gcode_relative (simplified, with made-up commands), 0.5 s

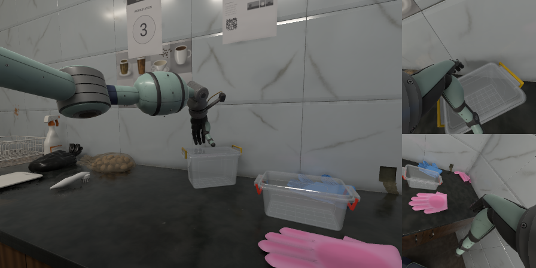R 447 77 1151, 0 0 -100, 100 0 0, 96, tips 15 -12 123, 21 106 124, 4 106 125, -13 107 122. L 594 715 1002, 22 -11 -97, -17 -98 8, 96, tips 15 36 106, 21 -130 107, 4 -130 108, -13 -130 105. Camera 298 60 1117, 38 92 -9, 93 -38 -1

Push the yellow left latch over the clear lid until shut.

T2 G91 G1 X1.6 Y2.4 Z-29.6 A3.8 B3.7 C1.6 S96.0
